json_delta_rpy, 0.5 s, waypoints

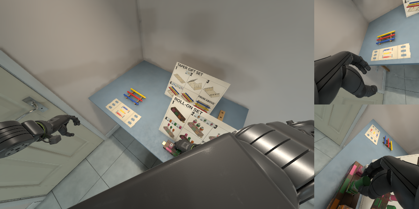R 194 -200 97, -2 0 -100, 92 40 -1, 16, tips 12 24 104, 20 53 105, 4 53 105, -9 36 47, -18 35 43. L 423 241 320, 0 0 -100, -94 33 0, 36, tips 13 -15 104, 20 -63 105, 6 -63 105, -8 -34 55, -18 -32 50. Base. Camera 118 -28 759, 53 -22 -82, -38 -92 0

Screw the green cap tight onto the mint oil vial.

{"right": {"position": {"x": 3.8, "y": 6.2, "z": 0.7}, "rotation": {"roll": 1.0, "pitch": 0.5, "yaw": -56.5}, "grip": 0.02, "thumb": {"thumb_x": 2.1, "thumb_y": 16.2, "thumb_z": -5.1}, "index": {"index_x": -1.4, "index_y": -8.1, "index_z": -2.5}, "middle": {"middle_x": 0.6, "middle_y": -5.9, "middle_z": -1.8}, "ring": {"ring_x": -0.2, "ring_y": 0.2, "ring_z": -0.1}, "little": {"little_x": 0.3, "little_y": 0.0, "little_z": -0.1}}, "left": {"position": {"x": 0.1, "y": 0.1, "z": 0.0}, "thumb": {"thumb_x": 0.1, "thumb_y": 0.4, "thumb_z": 0.0}, "ring": {"ring_x": 0.0, "ring_y": -0.1, "ring_z": 0.0}, "little": {"little_x": 0.6, "little_y": 0.2, "little_z": -0.2}}, "base": {"forward": 0.1, "left": 0.0, "turn_left": 0.0}}
